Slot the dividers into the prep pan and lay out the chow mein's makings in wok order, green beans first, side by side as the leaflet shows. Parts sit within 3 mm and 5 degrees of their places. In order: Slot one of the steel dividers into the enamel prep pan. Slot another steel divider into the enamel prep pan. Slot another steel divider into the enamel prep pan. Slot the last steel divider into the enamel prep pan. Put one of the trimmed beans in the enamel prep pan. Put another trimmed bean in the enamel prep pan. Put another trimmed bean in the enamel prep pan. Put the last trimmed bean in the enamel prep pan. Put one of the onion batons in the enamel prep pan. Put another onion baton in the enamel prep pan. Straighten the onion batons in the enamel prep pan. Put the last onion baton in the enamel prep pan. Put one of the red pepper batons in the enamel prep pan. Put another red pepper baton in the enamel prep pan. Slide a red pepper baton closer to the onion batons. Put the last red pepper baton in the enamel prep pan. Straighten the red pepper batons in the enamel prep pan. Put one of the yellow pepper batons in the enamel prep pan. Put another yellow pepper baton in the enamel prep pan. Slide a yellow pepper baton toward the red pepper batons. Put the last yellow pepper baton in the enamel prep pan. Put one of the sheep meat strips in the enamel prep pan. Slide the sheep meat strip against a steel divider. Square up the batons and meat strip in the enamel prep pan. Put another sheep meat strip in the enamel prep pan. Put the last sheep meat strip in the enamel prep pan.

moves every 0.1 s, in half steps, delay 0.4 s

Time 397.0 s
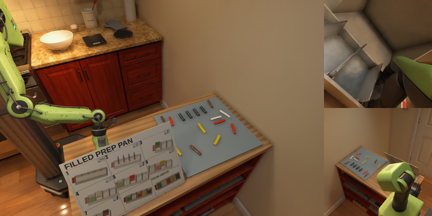C544 R429701373474596487544500410023t515520625i515573626m506543575r490540566e361627391

hold
hold
R500498500
R500490500e500490500
R500474500e500474500
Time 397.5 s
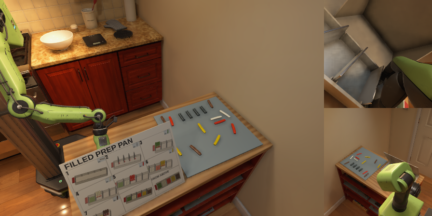C544 R430701374475596488544500410023t515520625i515573626m506543575r490540566e361627391

R500460500e500462500
R500456500e500458500
R498464500e500462502
R498480500e500478502
R500496500
hold
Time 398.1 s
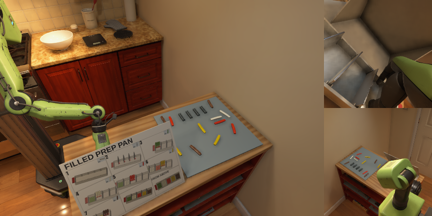C544 R430693374476596487544500410023t515520625i515573626m506543575r490540566e362620391

hold
hold
R500486502498500500500t500502500i500497500
R500472502496500502500t500506500i500494500
R494464495492502497500
